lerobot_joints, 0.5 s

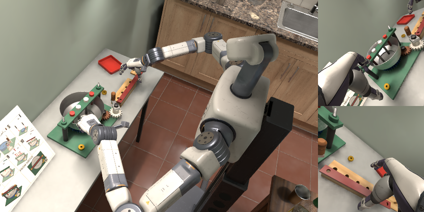R joints 58 60 -75 107 38 -57 58, 577 -277 130, 4 0 -100, 100 0 4, 96, tips 15 -12 123, 24 106 124, 6 106 125, -10 40 66, -21 39 60. L joints 49 62 -60 117 52 -42 24, 548 187 198, 21 -14 -97, -80 54 -26, 76, tips 15 4 125, 17 -97 126, 3 -76 122, -13 -58 114, -22 -46 97. Torso joints 765. Base. Camera 154 828 1227, 14 -66 -74, -91 -38 17
{"right_j1.pos": 58.3, "right_j2.pos": 59.6, "right_j3.pos": -75.4, "right_j4.pos": 106.8, "right_j5.pos": 38.1, "right_j6.pos": -57.4, "right_j7.pos": 58.3, "right_grip.pos": 100, "right_thumb_x.pos": 15.0, "right_thumb_y.pos": -12.2, "right_thumb_z.pos": 122.9, "right_index_x.pos": 23.6, "right_index_y.pos": 105.9, "right_index_z.pos": 124.2, "right_middle_x.pos": 5.9, "right_middle_y.pos": 106.4, "right_middle_z.pos": 125.4, "right_ring_x.pos": -9.8, "right_ring_y.pos": 40.3, "right_ring_z.pos": 66.0, "right_little_x.pos": -21.0, "right_little_y.pos": 38.7, "right_little_z.pos": 59.7, "left_j1.pos": 49.0, "left_j2.pos": 61.6, "left_j3.pos": -60.1, "left_j4.pos": 116.7, "left_j5.pos": 51.7, "left_j6.pos": -42.5, "left_j7.pos": 24.2, "left_grip.pos": 79, "left_thumb_x.pos": 14.6, "left_thumb_y.pos": 4.2, "left_thumb_z.pos": 124.9, "left_index_x.pos": 17.2, "left_index_y.pos": -97.3, "left_index_z.pos": 126.5, "left_middle_x.pos": 2.9, "left_middle_y.pos": -75.8, "left_middle_z.pos": 121.5, "left_ring_x.pos": -12.9, "left_ring_y.pos": -58.4, "left_ring_z.pos": 114.0, "left_little_x.pos": -21.9, "left_little_y.pos": -46.5, "left_little_z.pos": 96.7, "t1.pos": 764.8, "forward.pos": 0.0, "left.pos": 0.0, "turn_left.pos": 0.0}

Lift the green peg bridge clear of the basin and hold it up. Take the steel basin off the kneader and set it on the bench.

{"right_j1.pos": 58.3, "right_j2.pos": 59.6, "right_j3.pos": -75.4, "right_j4.pos": 106.8, "right_j5.pos": 38.1, "right_j6.pos": -57.4, "right_j7.pos": 58.3, "right_grip.pos": 100, "right_thumb_x.pos": 15.1, "right_thumb_y.pos": -12.0, "right_thumb_z.pos": 122.7, "right_index_x.pos": 23.3, "right_index_y.pos": 106.1, "right_index_z.pos": 124.3, "right_middle_x.pos": 5.8, "right_middle_y.pos": 106.6, "right_middle_z.pos": 125.4, "right_ring_x.pos": -9.8, "right_ring_y.pos": 40.5, "right_ring_z.pos": 65.1, "right_little_x.pos": -20.7, "right_little_y.pos": 38.6, "right_little_z.pos": 59.8, "left_j1.pos": 49.0, "left_j2.pos": 61.6, "left_j3.pos": -60.1, "left_j4.pos": 116.7, "left_j5.pos": 51.6, "left_j6.pos": -42.5, "left_j7.pos": 24.2, "left_grip.pos": 100, "left_thumb_x.pos": 15.5, "left_thumb_y.pos": 12.3, "left_thumb_z.pos": 122.4, "left_index_x.pos": 21.5, "left_index_y.pos": -105.4, "left_index_z.pos": 123.7, "left_middle_x.pos": 3.8, "left_middle_y.pos": -106.3, "left_middle_z.pos": 125.5, "left_ring_x.pos": -12.7, "left_ring_y.pos": -106.8, "left_ring_z.pos": 121.2, "left_little_x.pos": -27.8, "left_little_y.pos": -104.0, "left_little_z.pos": 102.1, "t1.pos": 764.8, "forward.pos": 0.0, "left.pos": 0.1, "turn_left.pos": 0.0}
